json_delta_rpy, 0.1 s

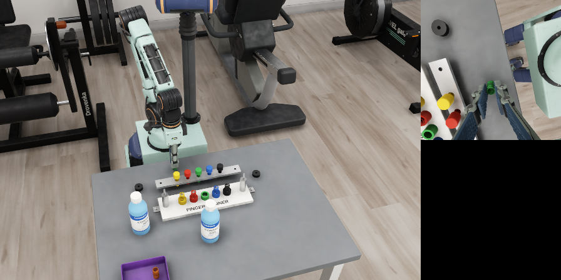R 234 1 942, 0 0 -100, -100 0 0, 17. Base. Camera 1325 -162 2034, -72 20 -67, 26 97 1

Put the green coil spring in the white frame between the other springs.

{"arm": {"position": {"x": 0.0, "y": 0.0, "z": 5.0}, "grip": 0.08}}
